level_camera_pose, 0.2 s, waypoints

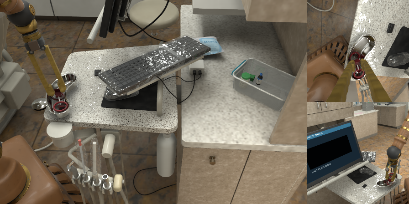R -407 842 913, 24 94 -25, 93 -15 33, 23. Camera 908, -1 71 70, 100 1 0
R398711478524594475593485533023

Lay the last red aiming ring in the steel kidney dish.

R398712478524594475593485533038
